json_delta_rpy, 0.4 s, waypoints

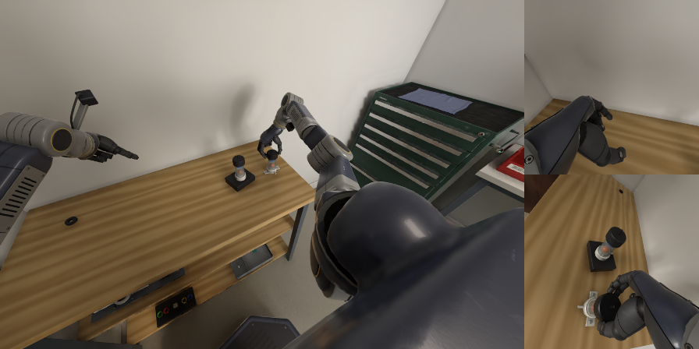R 562 -517 107, -12 -15 -98, 59 78 -19, 50, tips 16 12 125, 23 78 126, 6 77 125, -10 40 66, -21 39 60. L 701 -23 276, 16 -55 -82, -95 -32 3, 37, tips 15 -11 125, 15 -82 125, 7 -43 74, -10 -40 66, -21 -39 59. Base. Head -41 44. Camera 97 -56 605, 54 -47 -70, -65 -76 0

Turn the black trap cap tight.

{"right": {"position": {"x": -0.3, "y": 0.3, "z": 0.8}, "rotation": {"roll": -0.3, "pitch": -0.3, "yaw": 3.5}, "grip": 0.45, "thumb": {"thumb_x": -0.7, "thumb_y": 5.7, "thumb_z": -0.5}, "index": {"index_x": 0.1, "index_y": -6.2, "index_z": -0.4}, "middle": {"middle_x": 0.0, "middle_y": -6.0, "middle_z": -0.2}, "ring": {"ring_x": 0.0, "ring_y": 0.0, "ring_z": 0.1}, "little": {"little_x": 0.5, "little_y": 0.1, "little_z": -0.6}}, "left": {"position": {"x": -0.1, "y": -0.1, "z": 0.1}, "grip": 0.39, "thumb": {"thumb_x": 0.0, "thumb_y": -0.1, "thumb_z": 0.0}, "index": {"index_x": 0.1, "index_y": 0.1, "index_z": 0.0}, "middle": {"middle_x": 0.0, "middle_y": 0.0, "middle_z": 0.1}, "ring": {"ring_x": -0.1, "ring_y": -0.5, "ring_z": -0.5}, "little": {"little_x": 0.2, "little_y": 0.0, "little_z": -0.4}}}
